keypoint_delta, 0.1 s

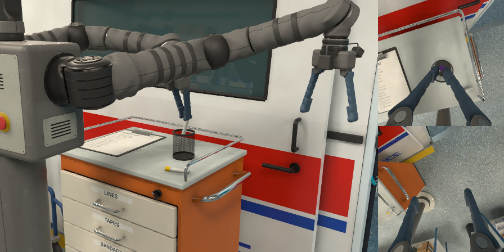R 370 217 1025, 0 100 0, 65 0 -76, 124. L -7 313 1392, 20 95 24, 51 11 -85, 13. Camera 1351, 0 25 97, 100 -2 0

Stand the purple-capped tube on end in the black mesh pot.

R500500500 L500546500498499504502501496
